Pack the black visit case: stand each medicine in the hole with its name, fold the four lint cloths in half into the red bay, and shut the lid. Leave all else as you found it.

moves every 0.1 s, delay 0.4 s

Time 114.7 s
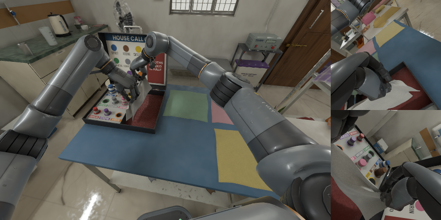C546 R467590399505597525401500517000t518542621i524557624m506554622r486543556e547556323 L459590356500600500402500517000t516459622i524442624m506444623r486457556e405575288 E489546

hold
hold
hold
hold
hold
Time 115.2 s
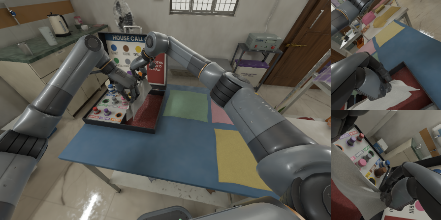C546 R467590399504597525401500517000t518542621i524557624m506554622r486543556e547556323 L459590356500600500401500517000t516459622i524442624m506444623r486457556e405575288 E489546

hold
hold
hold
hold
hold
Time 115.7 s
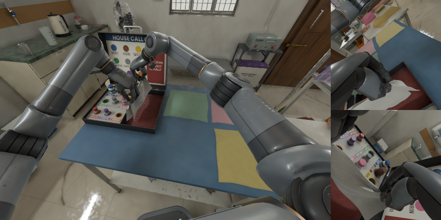C546 R467590399504597525401500517000t518542621i524557624m506554622r486543556e547556323 L459590356500600500401500517000t516459622i524442624m506444623r486457556e406575287 E489546

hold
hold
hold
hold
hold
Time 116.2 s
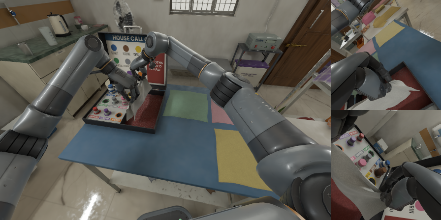C546 R467590399504597525401500517000t518542621i524557624m506554622r486543556e547556323 L459590356500600500401500517000t516459622i524442624m506444623r486457556e406575287 E489546

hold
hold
R507500498 L507500499
R515499497 L514500497
R522499497499500500500 L522499496
R526499496 L526499496
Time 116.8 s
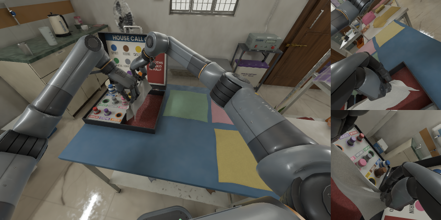C546 R467590399504597525401500517000t518542621i524557624m506554622r486543556e547556323 L459590356500600500401500517000t516459622i524442624m506444623r486457556e406575288 E489546

R527500495499500500500 L527499495
R527499495498500500500 L527499495
R527499495 L527499495
R527499496 L527499495
R527499496499500500500 L528499495
